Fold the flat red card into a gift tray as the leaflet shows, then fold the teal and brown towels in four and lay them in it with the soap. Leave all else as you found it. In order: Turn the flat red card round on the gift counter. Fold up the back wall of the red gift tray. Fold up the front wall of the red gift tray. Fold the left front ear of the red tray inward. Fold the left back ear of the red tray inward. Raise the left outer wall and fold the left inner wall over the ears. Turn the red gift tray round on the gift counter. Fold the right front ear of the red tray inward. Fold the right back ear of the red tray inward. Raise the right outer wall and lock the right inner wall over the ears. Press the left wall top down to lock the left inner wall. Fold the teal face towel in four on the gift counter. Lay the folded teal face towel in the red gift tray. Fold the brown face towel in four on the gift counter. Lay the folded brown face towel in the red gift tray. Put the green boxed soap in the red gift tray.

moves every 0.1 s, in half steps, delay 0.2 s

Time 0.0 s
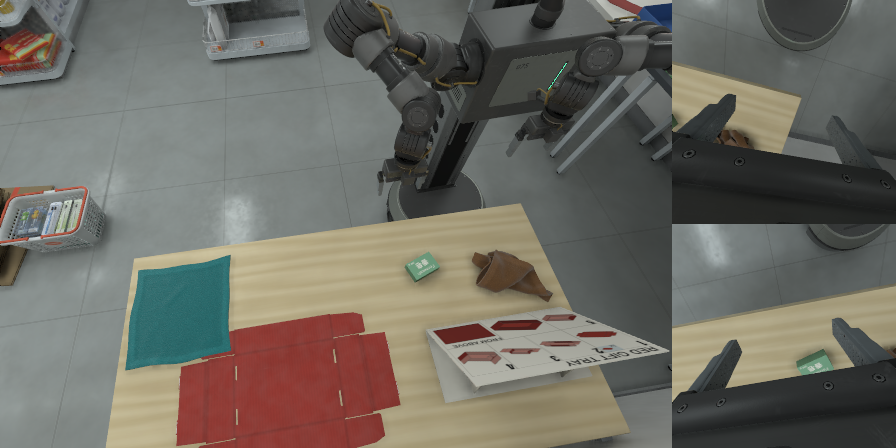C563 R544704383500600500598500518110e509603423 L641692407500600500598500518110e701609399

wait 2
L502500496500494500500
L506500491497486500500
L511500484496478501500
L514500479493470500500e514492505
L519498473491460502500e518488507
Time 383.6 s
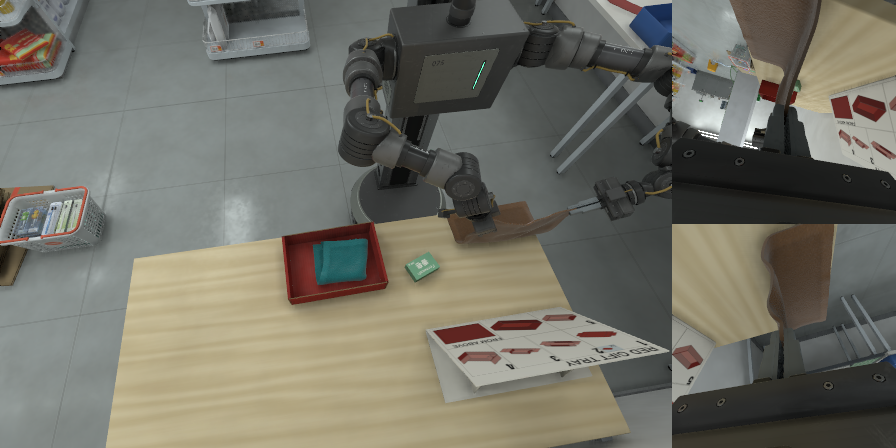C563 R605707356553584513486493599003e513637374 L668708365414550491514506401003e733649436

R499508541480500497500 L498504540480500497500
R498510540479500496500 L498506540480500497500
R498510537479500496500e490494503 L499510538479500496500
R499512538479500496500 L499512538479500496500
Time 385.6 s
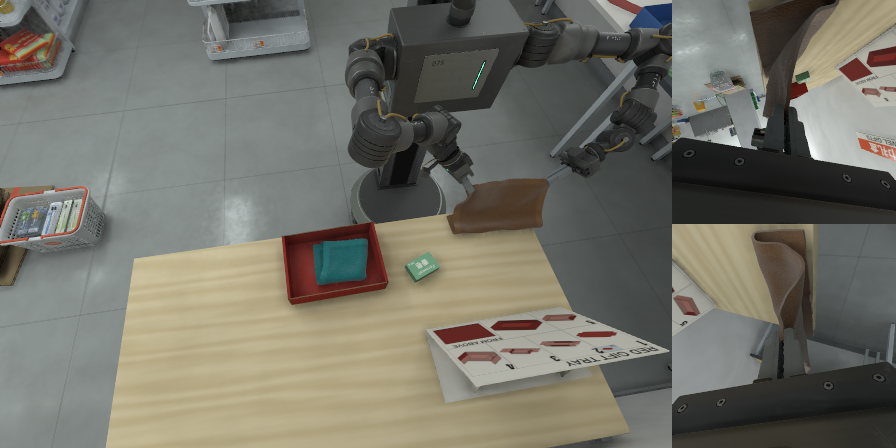C563 R604716388560573466488550586003e519637373 L666717397418543463512450414003e745659478

R500498500
hold
hold
R500502503 L500500503
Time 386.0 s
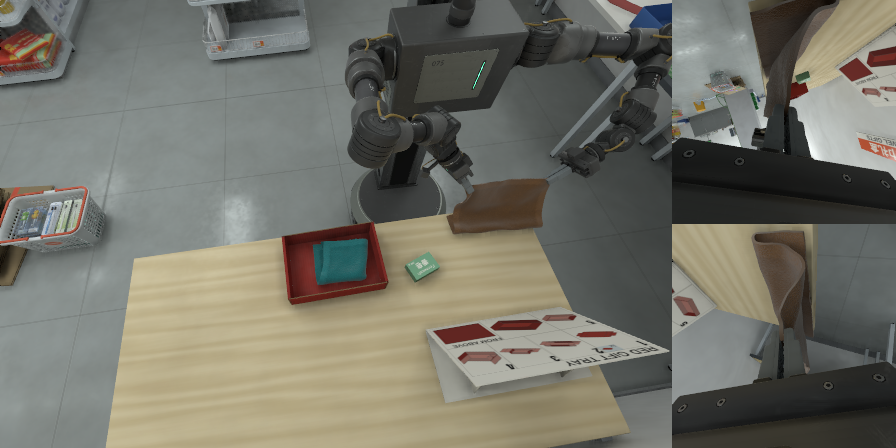C563 R604716388560573466488550586003e519638373 L666717396418543463512450414003e745659478

R499502506503498498500 L498500504
R497502512508498497500 L497502510503500500500
R496502518510498497500 L497502515
R497504525515498496500 L496502521503500500500
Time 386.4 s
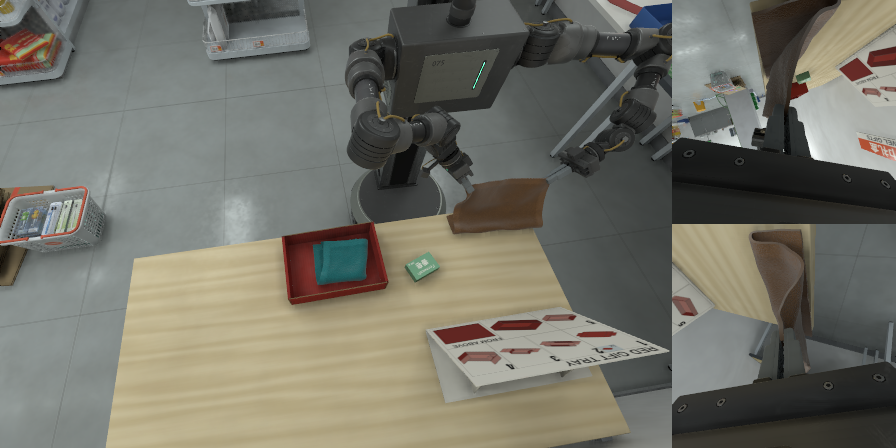C563 R604717389561573469488548587003e517639373 L666717397418544463513451414003e745659478

R497504530518496494500e473520498 L497504522506500501500
R497504532518496494500 L497506525506500501500
R494506532518496494500 L495506524506500501500
R495504526516496495500 L496504521
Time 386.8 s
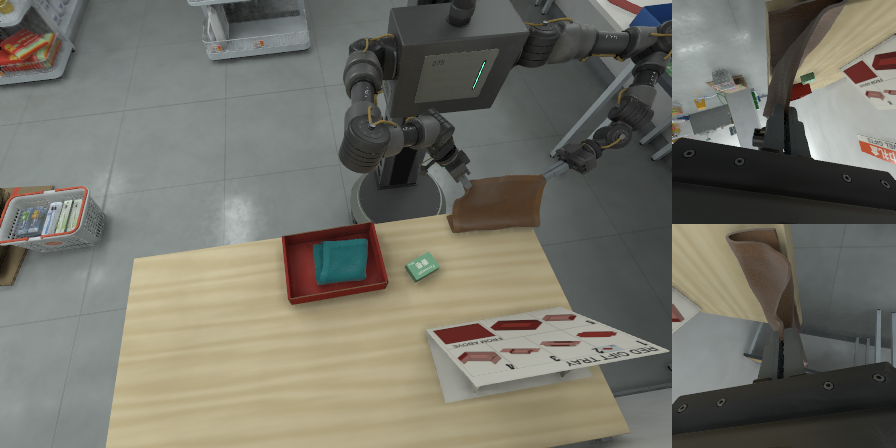C563 R603718395564574479487538592003e513642373 L666718402418544465513454412003e745660482

R497504522515496496500 L498502517503500500500
R498502514509498498500 L498502511
R499502508506500498500 L498502507
hold
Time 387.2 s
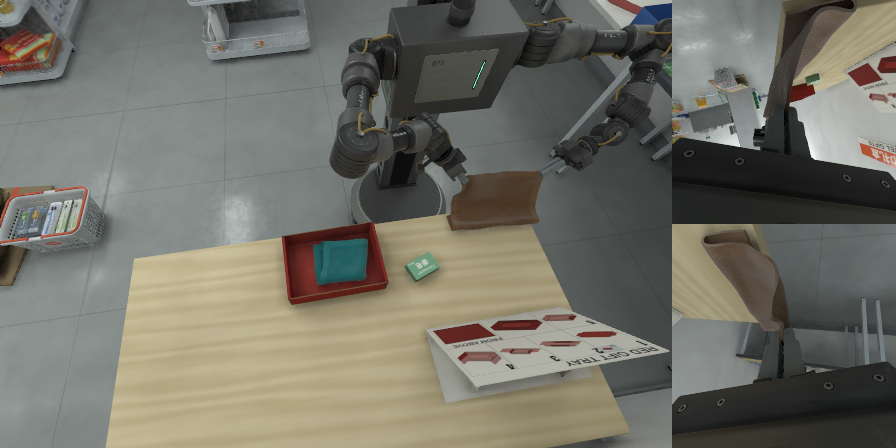C563 R602718400566574487486529595003e508646373 L665719406418545465513456411003e745660484

R500500503
L500500500
hold
hold
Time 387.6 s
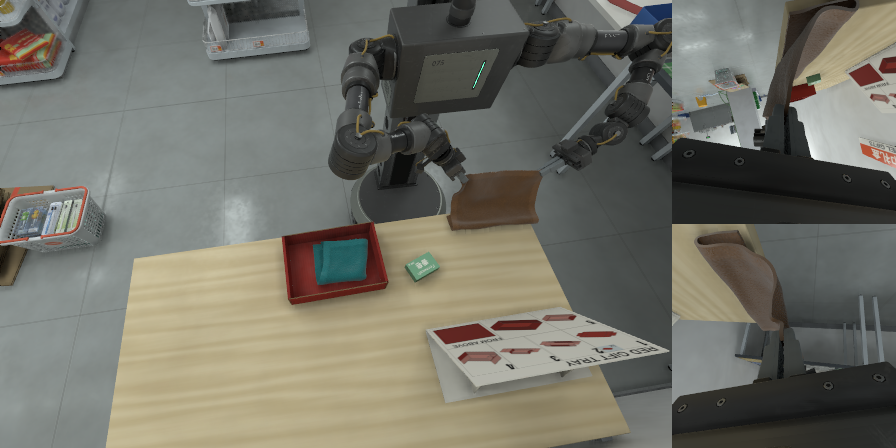C563 R602719401567573488486528595003e507648373 L665719406418545466513456411003e745660485

hold
R499498498501500502500 L500496500503500500500
R499494498 L500494500
R499486498504500502500 L500488500506500501500
R498480497504500502500 L497482500510500503500
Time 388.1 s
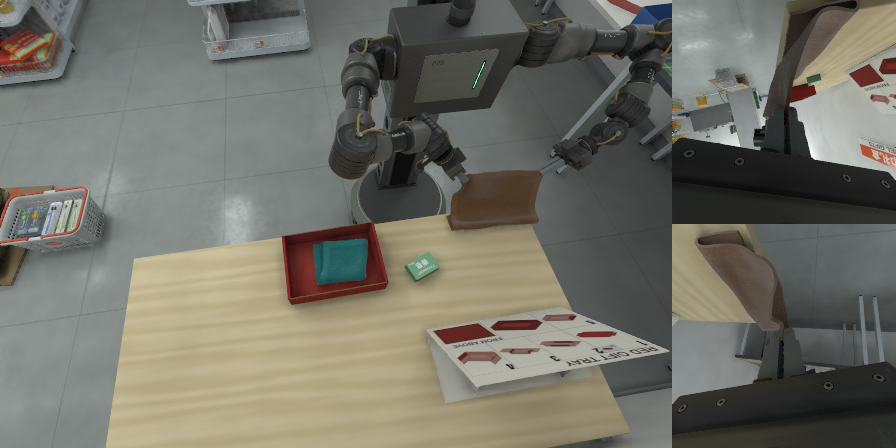C563 R602718400566574488486527595003e508647373 L665719406417545466513457411003e745660485

R498474494504500505500 L497474500514500502500
R498468494506500505500 L496468498517500502500
R498458491506502505500 L497462500520500503500
R497454490506502505500 L496456498520502503500
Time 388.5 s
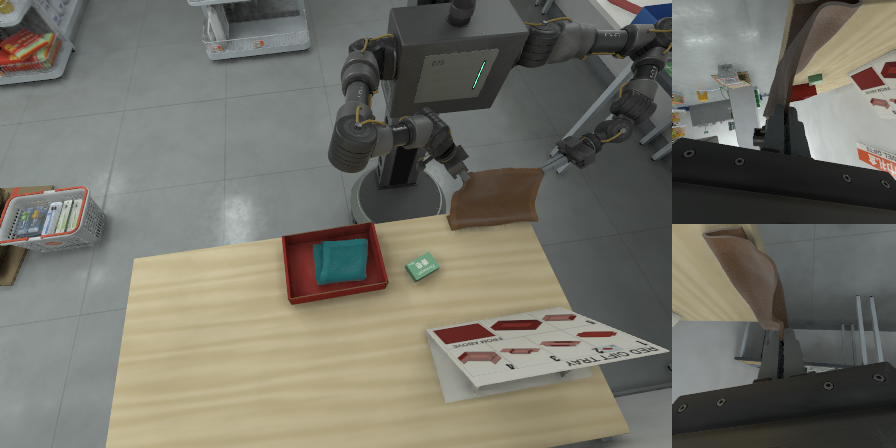C563 R602714399565576490486524596003e507642373 L665714406417547469514464408003e745660484

R497452492508500507500 L496452498520502503500
R498450494509500506500 L496450498518500504500
R500448493508500504500e487448520 L499450498517500502500
R500448493508500504500 L499450498515500503500
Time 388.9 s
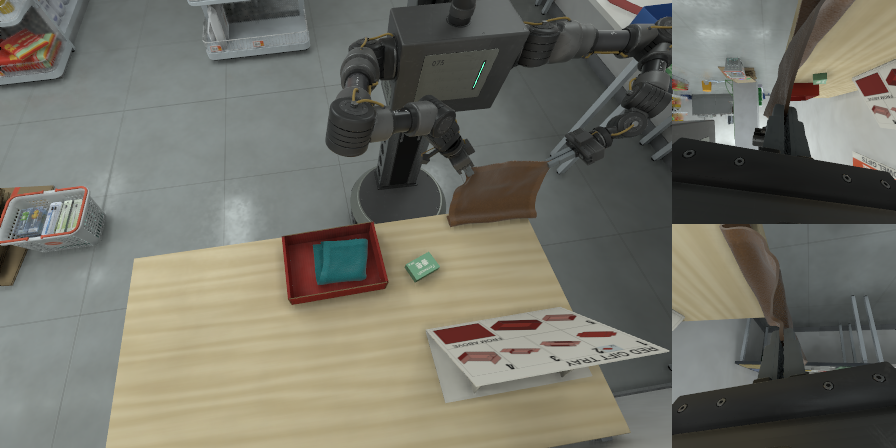C563 R601703398561579495486518597003e505628377 L664704405416549477514479403003e745658482

R499448496510500503500 L500448497512500503500
R499448496510500503500 L499448496512500503500
R499450496510500503500 L498448497511500502500
R502448496508500501500 L498448497511500502500
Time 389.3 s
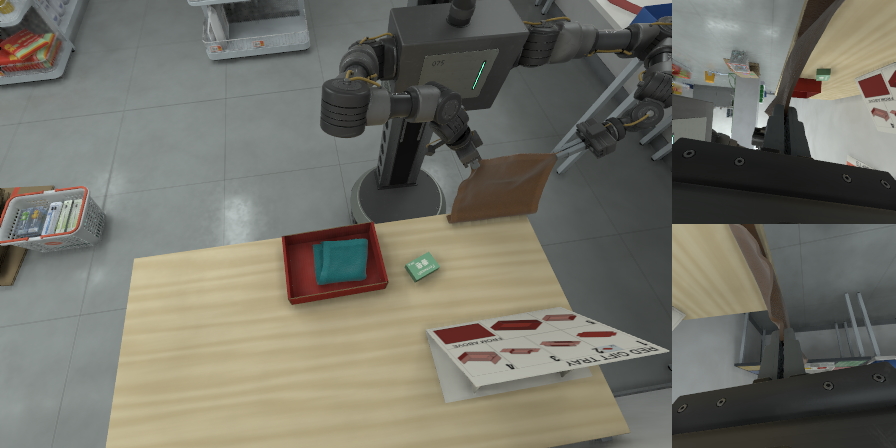C563 R601693396559580499486512598003e503621380 L664694405415550482514488402003e745656481

R500450497508500501500 L500450497510500503500
R500450497508500501500 L500450497508502501500
R500454497508500501500e492474516 L500454497506502501500
R502462499506500501500 L500460497506500501500
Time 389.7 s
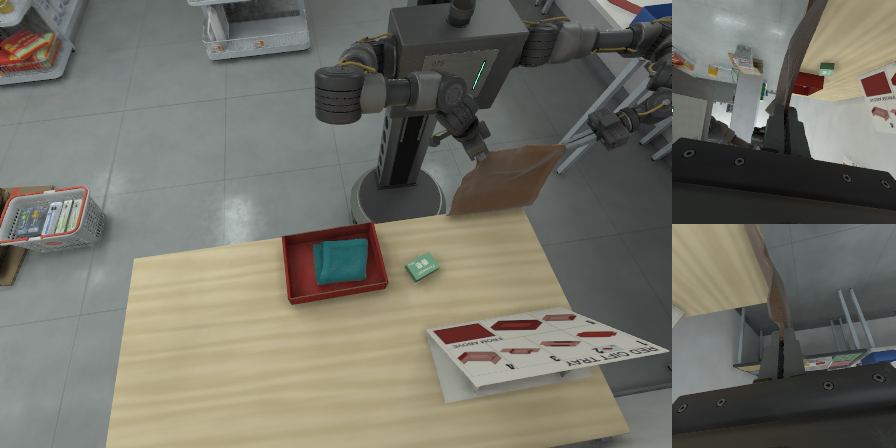C563 R601682396558581504486505599003e500615383 L664683404415550485515496401003e745654478

R500470500504500499500 L499470498
R500476500504500499500 L499474498
R499484498 L499482498501500502500
R500492500 L500490500
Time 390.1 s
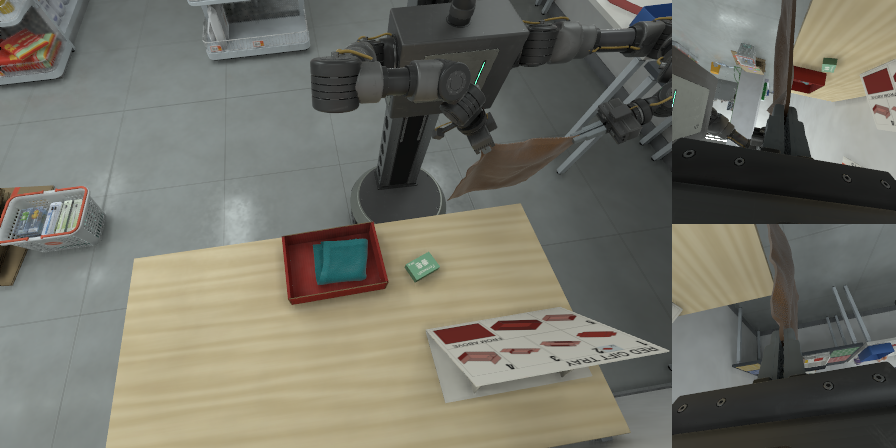C563 R602674395558581507486501599003e499611386 L664676404415550487514499401003e745651476

R500498500499500506500 L500498500
R500504500500500510500 L500502500
R500508500499500508500 L500508500
R500512500 L500512500
